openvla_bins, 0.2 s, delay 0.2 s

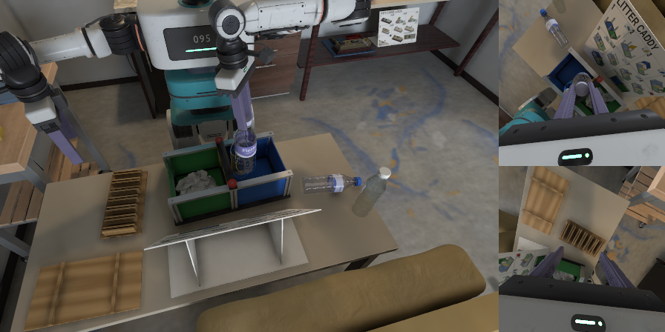R -457 -51 715, -1 62 79, -48 -69 54, 90. L -12 -122 737, 13 65 75, -34 74 -58, 31. Base. Camera 1616, 1 -62 -79

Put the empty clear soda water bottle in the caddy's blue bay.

128 128 128 128 128 128 178 128 139 143 128 128 128 53 128 128 128
